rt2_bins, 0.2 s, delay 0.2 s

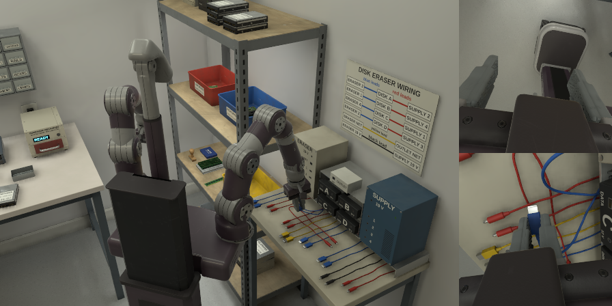R 374 -358 70, 13 -11 -99, 60 -78 17, 15. L 323 258 241, 0 0 -100, 0 -100 0, 94. Base. Camera -995 -553 1138, 81 29 -51, 31 -95 -4

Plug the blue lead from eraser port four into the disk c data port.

0 129 114 133 138 111 61 255 128 128 128 128 128 128 0 128 128 128
